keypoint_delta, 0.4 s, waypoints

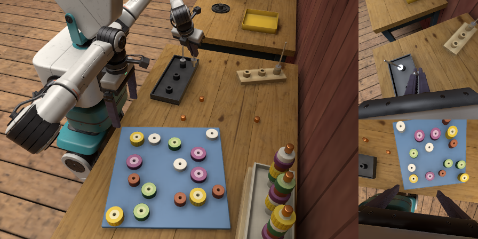R -179 651 653, 0 100 0, -28 0 -96, 128. L 70 721 1082, 25 89 38, 85 -1 -53, 5. Base. Camera 870, 0 73 68, 100 0 0

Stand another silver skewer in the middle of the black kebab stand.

R500500500 L429512491476500517481500503 B500500500
